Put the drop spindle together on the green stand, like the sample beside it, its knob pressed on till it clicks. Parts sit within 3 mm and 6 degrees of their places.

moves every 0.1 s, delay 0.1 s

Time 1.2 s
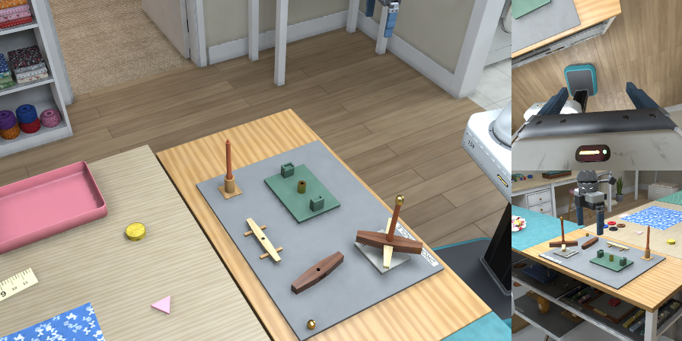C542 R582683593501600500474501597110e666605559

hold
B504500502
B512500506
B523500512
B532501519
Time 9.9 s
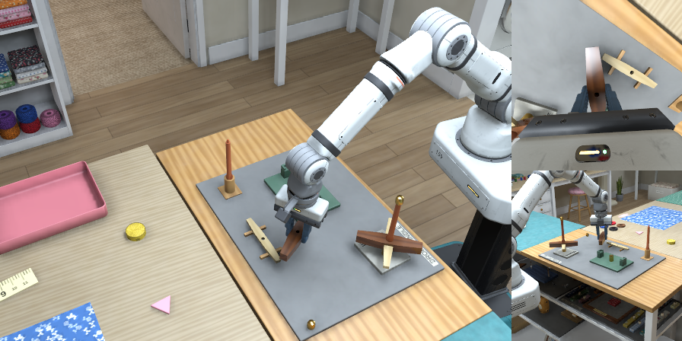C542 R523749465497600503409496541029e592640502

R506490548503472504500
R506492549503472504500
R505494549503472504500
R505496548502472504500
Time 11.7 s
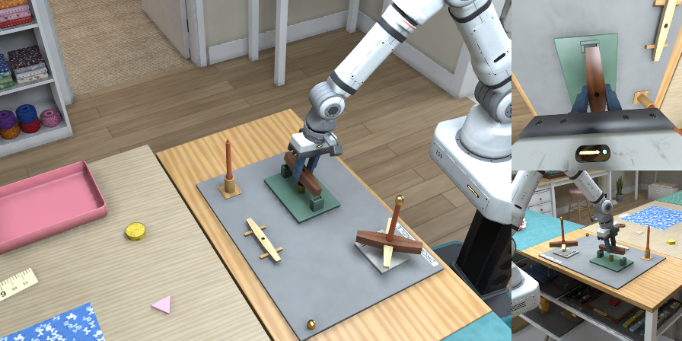C542 R529746511482598497415483451029e603621529

R502510498498500497500
R501506498495500497500
R501503499495500498500
hold
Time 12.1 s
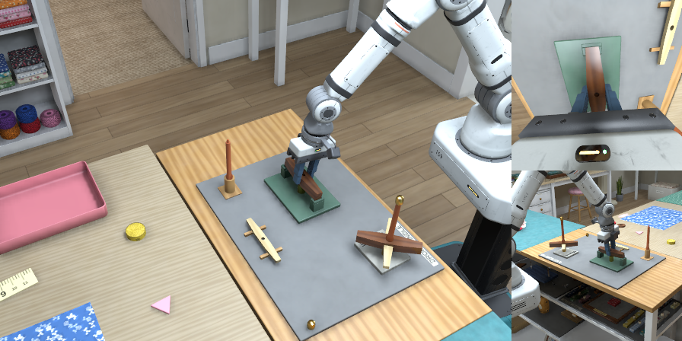C542 R529749510486599493414484451029e600623529

R501500501
R502500501500500499500
R501501501501500497500
R500503501503500494500
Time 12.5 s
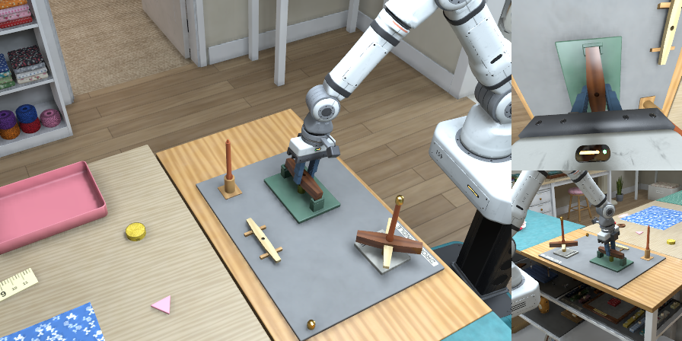C542 R530750510487599492414485452029e599623530

R500505500505500490500
R499505500506500488500
R499503500505500492500
hold
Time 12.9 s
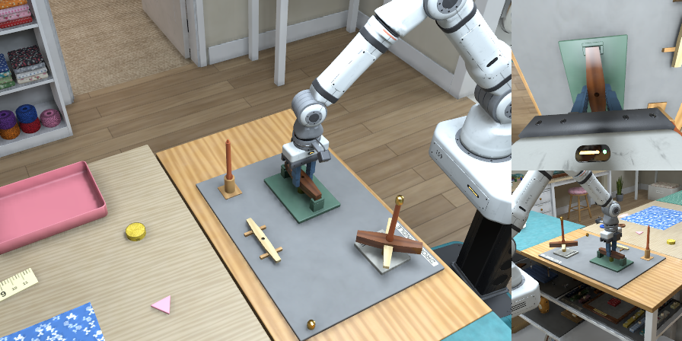C542 R529751510501600500413501451029e594627527

hold
hold
hold
R500501500500500500515
hold
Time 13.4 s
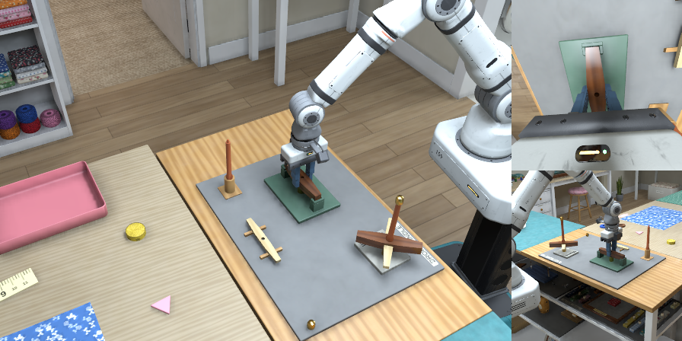C542 R529751510502600500413502451029e593628527

hold
hold
hold
hold
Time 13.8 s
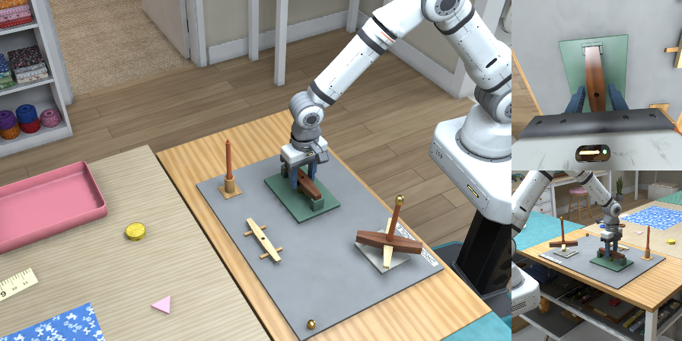C542 R529752510502600500413502451044e593628527

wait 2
R500490500500500501494
R500480498
R496470489
R490467478
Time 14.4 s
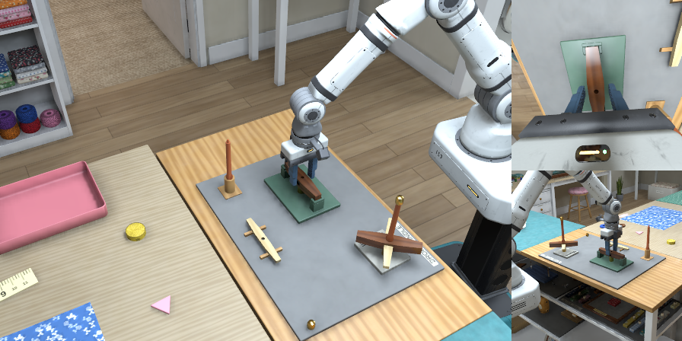C542 R529747510501600500413501451040e596626527

R484478466
R481494456
R479508452
R478515453
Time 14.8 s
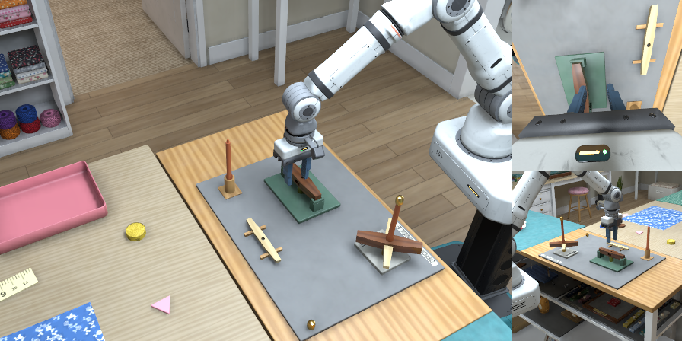C542 R523738496501600500413501451038e596628522

R479519455
R480522456499500501500
R481524456
R482523459
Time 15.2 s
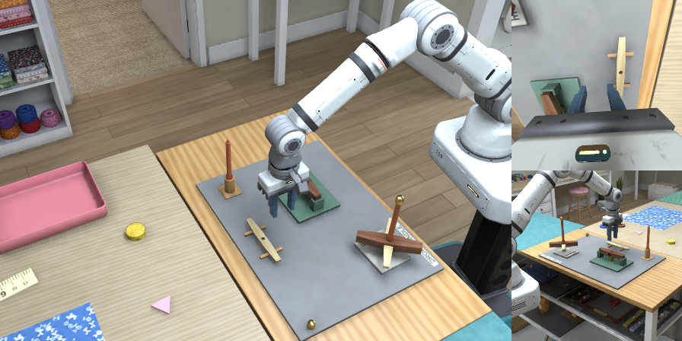C542 R514746476501600500413501451038e587641510

R486519470
R492514482
R496507492
hold
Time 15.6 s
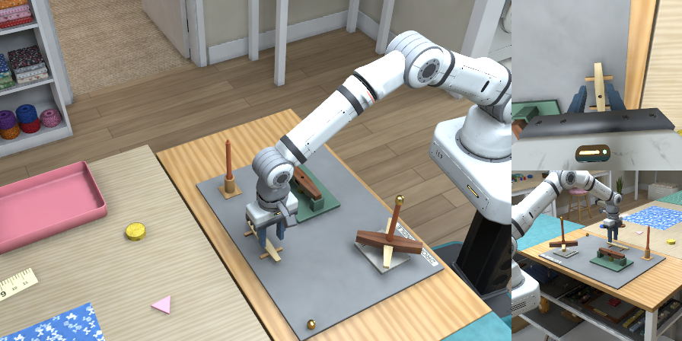C542 R508755462501600500413501451038e581654502

hold
hold
hold
hold
R500505501500501500500
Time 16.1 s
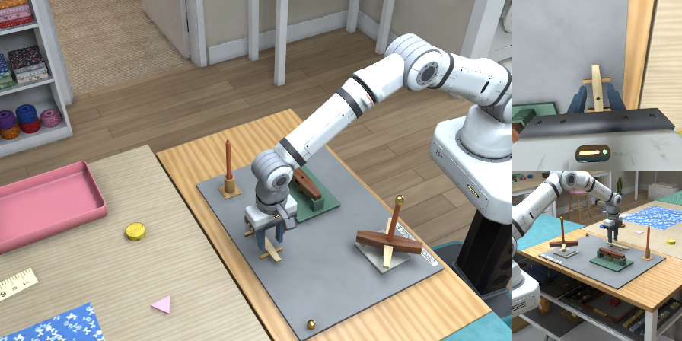C542 R507755462501600500413501451038e581655501

R499510501500501500491
R499513501
R500511501
R500507501
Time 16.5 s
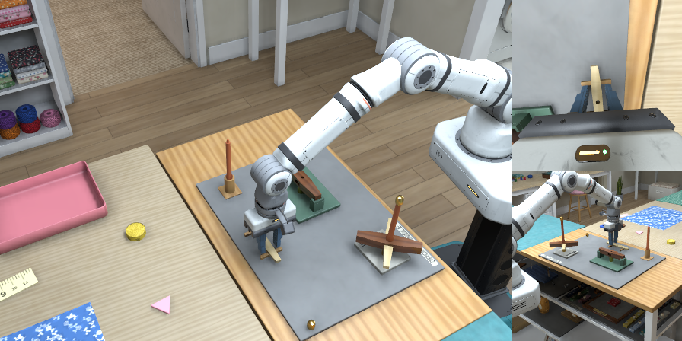C542 R507760462501600500412501452029e579657501

R500502500
hold
R500499500500500500471
hold
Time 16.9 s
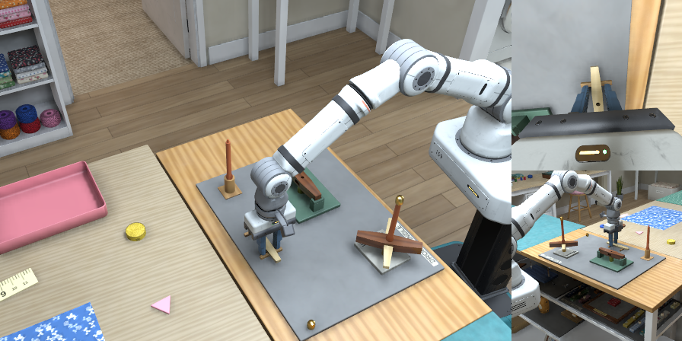C542 R507761462501600500412501452020e579658501

hold
hold
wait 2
R500494500500503500500
R498489501500507500500
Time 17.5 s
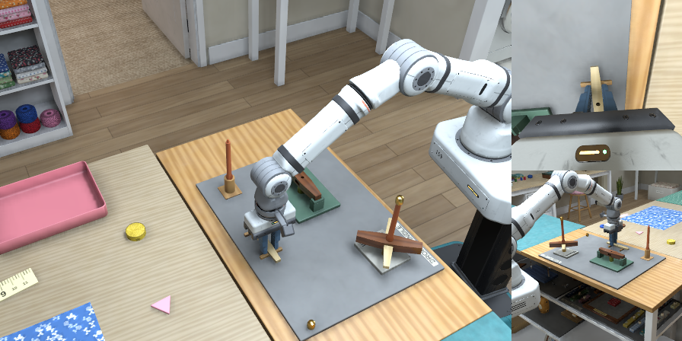C542 R507760462501600500412501452019e579658501

R492485506500516500500
R486484512500525500500
R483484518500529500500
R484485522500531500500
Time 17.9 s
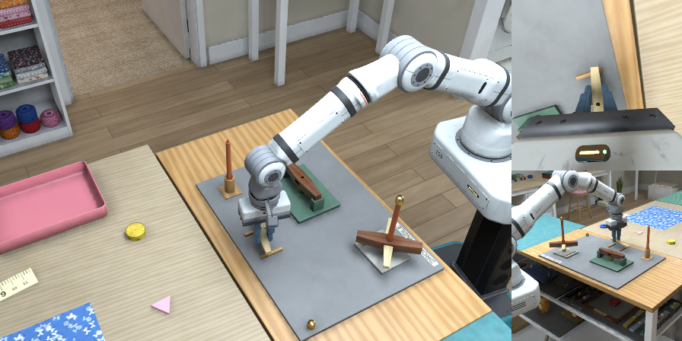C542 R503754466501600500402501479019e579657503

R486487524500532500500
R488488526500533500500
R493490528501533500500
R497491530501532500500
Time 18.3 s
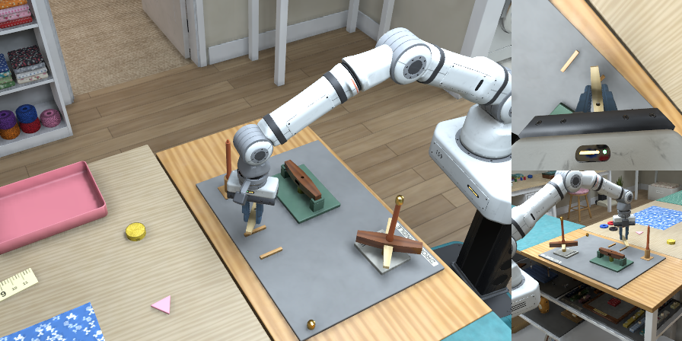C542 R497748477500600500404500528019e577655509

R502493530500532500500
R506496530500532500500
R510501528500531500500
R512506524500529500500
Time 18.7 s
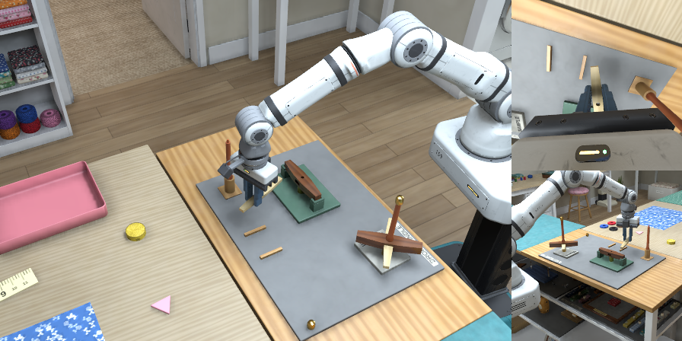C542 R498746490500600500429500570019e578649516

R509509515500522499500
R505510506500513499500
R502508501
hold
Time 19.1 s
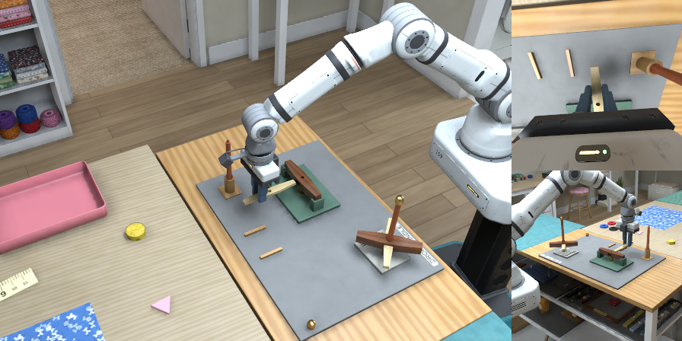C542 R501750495501600500451500587019e579646519

R500499500500500500500
hold
hold
hold
hold
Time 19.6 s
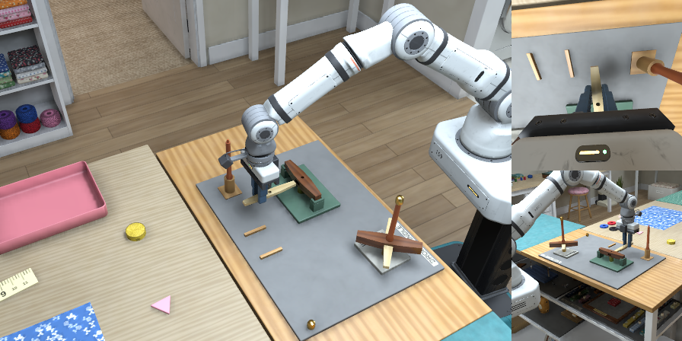C542 R501750495501600500451500587019e579647519

R502500501500500501500
R503500502
R505500502
R506500503
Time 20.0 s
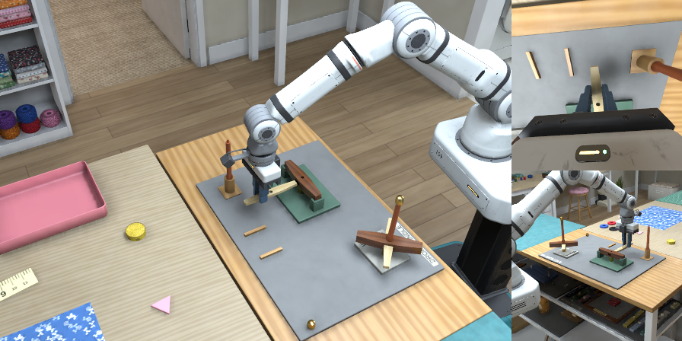C542 R502750495500600500451500587019e579646519

R508500505
R511499507
R516499509
R521500511
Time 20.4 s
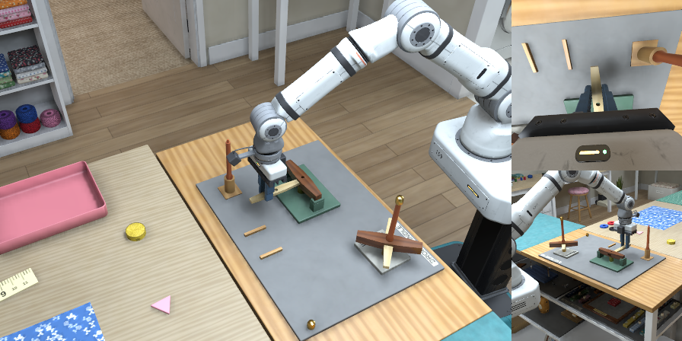C542 R506751498500600500451500587019e581643520

R523500513
R523499513
R523499513
R522500512
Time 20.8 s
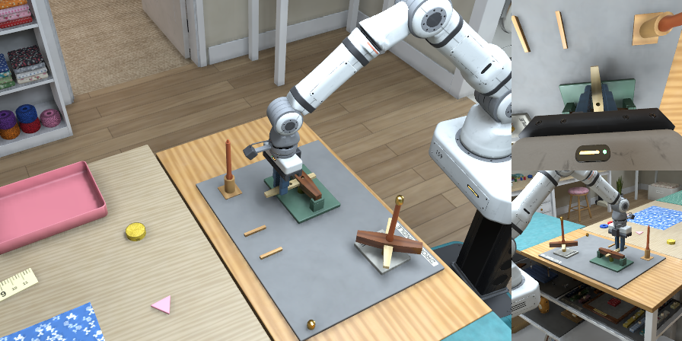C542 R516751503500600500451500587019e587636523

R517500509
R510500506
R504500503
R502500501
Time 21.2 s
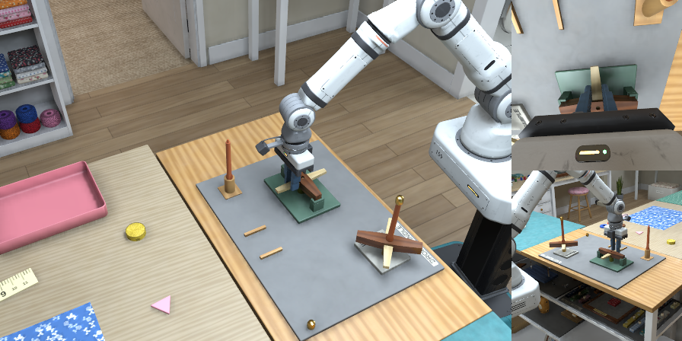C542 R522751507500600500451500587019e591631525

hold
hold
hold
hold
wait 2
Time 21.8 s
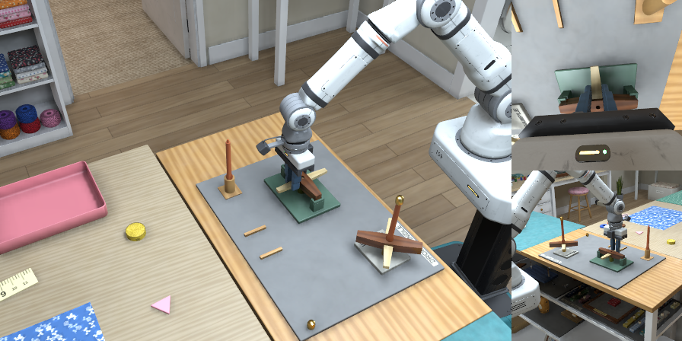C542 R522751507500600500451500587019e591631525

R501500501
hold
hold
hold
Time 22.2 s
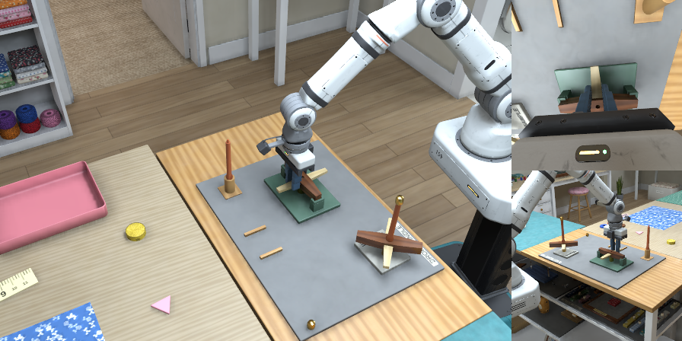C542 R523751507500600500451500587019e591631525

R500500500500500500515
hold
hold
hold
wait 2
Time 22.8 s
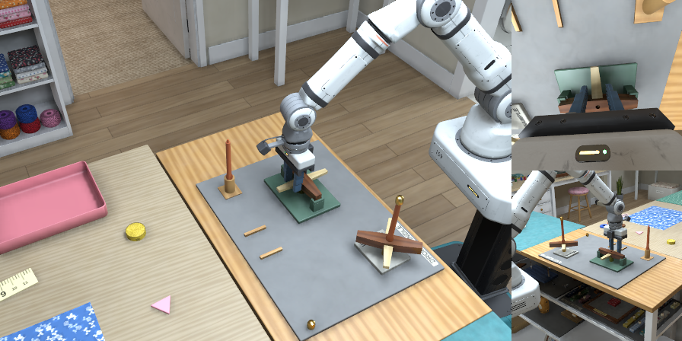C542 R523751507500600500451500587034e591631525

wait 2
R500492500
R498483502
R490474510
R482469518
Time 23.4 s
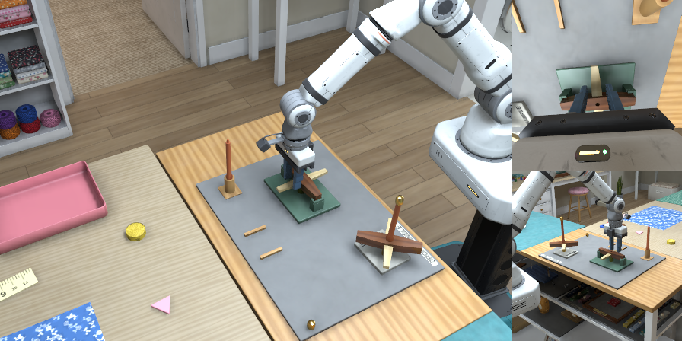C542 R522747507500600500451500587034e592629526

R474467520
R469466519
R465467515
R462468511
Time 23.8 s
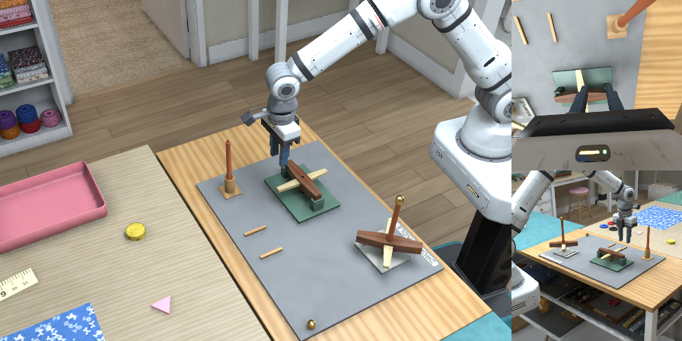C542 R512733515500600500451500587034e592629531

R461469505
R460470500
R459475494500501500500
R461481490
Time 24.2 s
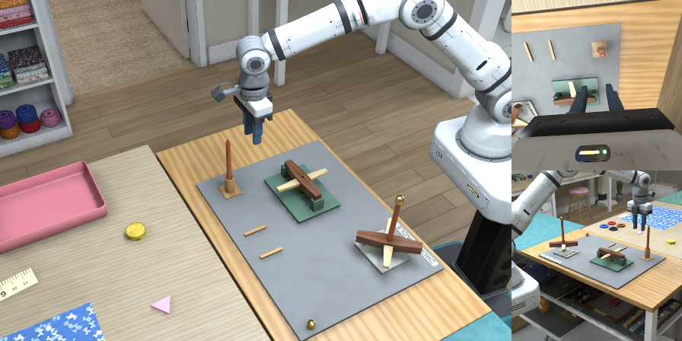C542 R495719518500600500451500587034e584637532

R472493489
R484503491
R493504495
hold
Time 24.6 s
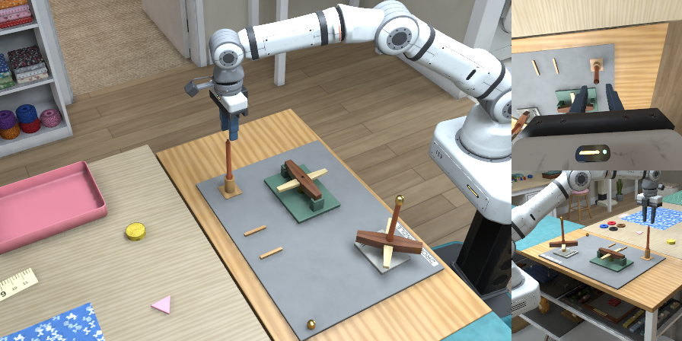C542 R482715514501600500452500588034e573651529

hold
hold
hold
R500508500
R499516500
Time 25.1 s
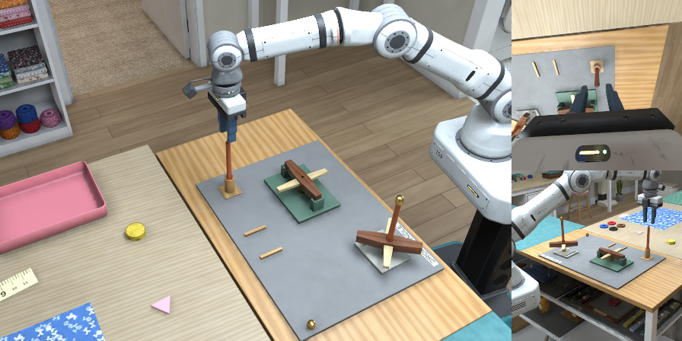C542 R481716514500600500452500588034e573652529

R499524500500499499500
R499527500500499499489
R500524501
R501517501
